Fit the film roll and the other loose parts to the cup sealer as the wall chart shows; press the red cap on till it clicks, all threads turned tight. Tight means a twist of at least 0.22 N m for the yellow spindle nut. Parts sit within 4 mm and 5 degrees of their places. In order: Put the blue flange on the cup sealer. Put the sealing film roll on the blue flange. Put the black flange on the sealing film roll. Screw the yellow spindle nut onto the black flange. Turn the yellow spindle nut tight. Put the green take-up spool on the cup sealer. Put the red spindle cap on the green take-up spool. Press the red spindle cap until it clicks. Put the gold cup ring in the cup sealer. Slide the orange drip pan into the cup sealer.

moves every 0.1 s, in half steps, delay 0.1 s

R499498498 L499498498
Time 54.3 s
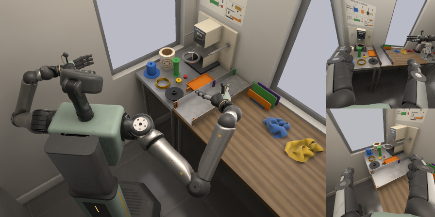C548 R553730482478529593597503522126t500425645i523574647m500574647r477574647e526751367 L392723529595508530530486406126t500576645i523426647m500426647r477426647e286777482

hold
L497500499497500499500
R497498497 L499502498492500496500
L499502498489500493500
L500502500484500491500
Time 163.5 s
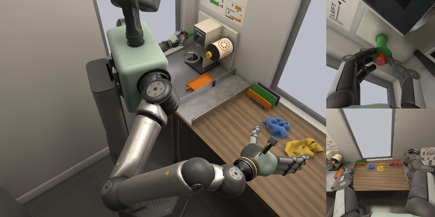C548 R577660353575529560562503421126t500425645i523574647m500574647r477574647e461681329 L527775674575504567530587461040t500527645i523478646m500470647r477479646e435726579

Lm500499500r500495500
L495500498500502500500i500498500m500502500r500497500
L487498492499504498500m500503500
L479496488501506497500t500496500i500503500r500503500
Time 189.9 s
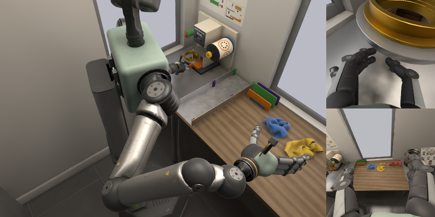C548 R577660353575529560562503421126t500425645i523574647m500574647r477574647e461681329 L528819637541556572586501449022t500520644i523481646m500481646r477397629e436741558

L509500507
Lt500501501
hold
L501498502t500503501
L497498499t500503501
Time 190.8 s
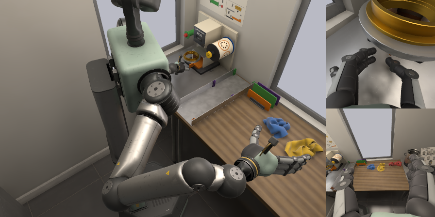C548 R578660353575529560562503421126t500425645i523574647m500574647r477574647e461681329 L523817633542556571586501449025t500522645i523480647m500480646r477397629e427739556

L417458446t500510500i500489500m500489500e403462490
L427450449t500511500i500489500m500488500e412458491
L442452461t500512500i500489500m500488500
L458464472t500512500i500488500m500488500
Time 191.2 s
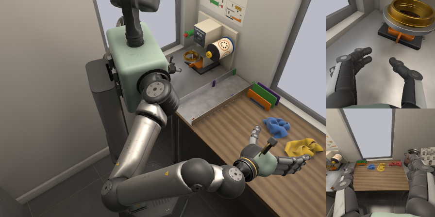C548 R577660353575529560562503421126t500425645i523574647m500574647r477574647e461681329 L506808621542556571586501449047t500533645i523468647m500468646r477397629e409731554

L481482488t500513500i500488500m500489500
L493496498t500512500i500489500m500489500
Lm500493500
hold
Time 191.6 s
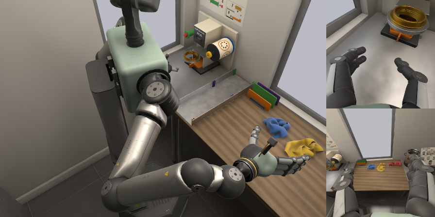C548 R577660353575529560562503421126t500425645i523574647m500574647r477574647e461681329 L502804619542556571586501449074t500546645i523455647m500455647r477397629e405729553

hold
L500500500
hold
hold
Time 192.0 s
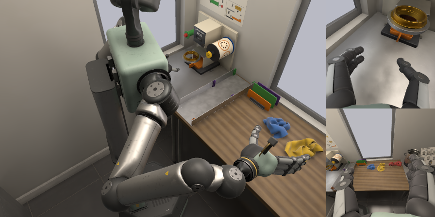C548 R577660353575529560562503421126t500425645i523574647m500574647r477574647e461681329 L502804619542556572586501449079t500549645i523453647m500453647r477397629e405729553

hold
hold
hold
hold
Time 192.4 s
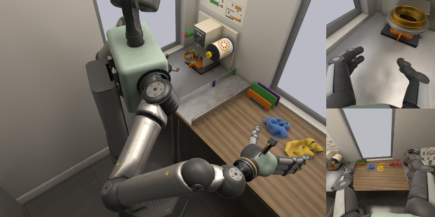C548 R577660353575529560562503421126t500425645i523574647m500574647r477574647e461681329 L502804619542556572586501449079t500549645i523452647m500453647r477397629e405729553

done
